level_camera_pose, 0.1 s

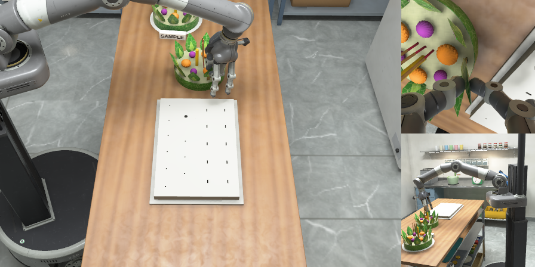R 56 1180 1183, -28 95 12, 37 22 -90, 3, tips 0 -15 175, 30 95 176, 0 11 178, -30 94 177. Base. Camera 1293, 1 80 60, 100 -1 0
R514795546472595512537522410003t500500500i500500500m500500500r500500500 B500500500

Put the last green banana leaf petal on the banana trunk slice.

R514797546473595512537522410000t500508497m500490496r500500499
